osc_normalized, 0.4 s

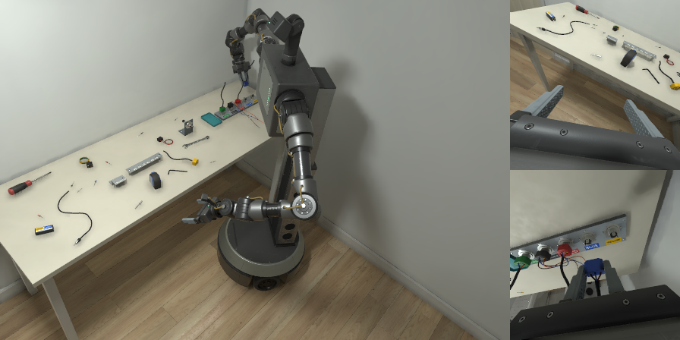R 87 -664 136, -27 43 -86, -82 -57 -2, 31. L 467 370 121, 68 -47 -55, -55 -83 3, 110. Base. Camera 538 1486 1404, -20 -71 -67, -98 16 12

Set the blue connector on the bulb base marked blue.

[0.006, 0.136, -0.347, 0.172, 0.160, 0.102, 0.98, 0.000, 0.000, 0.000, 0.000, 0.000, 0.000, -1.00, 0.000, 0.000, 0.000]
